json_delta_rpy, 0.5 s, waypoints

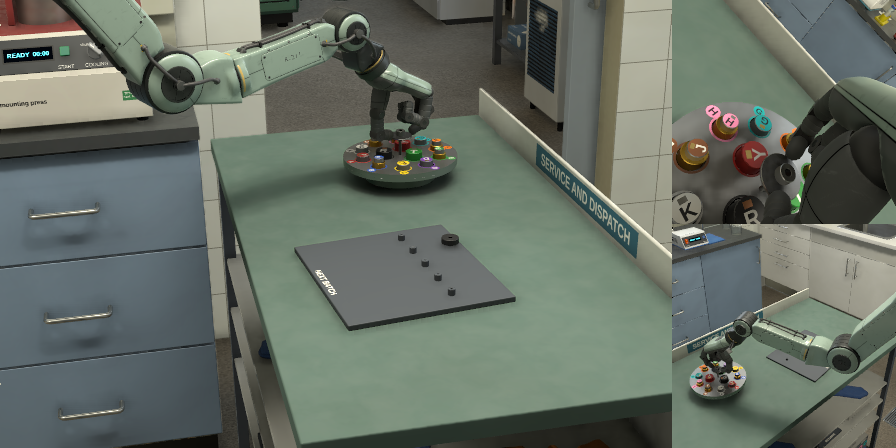R 745 210 960, 2 1 -100, 97 22 2, 21, tips 22 28 129, 23 83 131, 8 54 76, -13 52 68. Base. Camera 75 -1654 1640, 25 88 -39, 96 -29 -3

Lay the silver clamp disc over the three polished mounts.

{"arm": {"position": {"x": -1.5, "y": -0.1, "z": -1.9}, "grip": 0.05, "thumb": {"thumb_x": 0.1, "thumb_y": 7.0, "thumb_z": -2.2}, "index": {"index_x": 1.0, "index_y": -7.0, "index_z": -2.6}, "middle": {"middle_x": 0.0, "middle_y": 0.0, "middle_z": -0.1}, "ring": {"ring_x": 0.0, "ring_y": 0.1, "ring_z": 0.0}}}
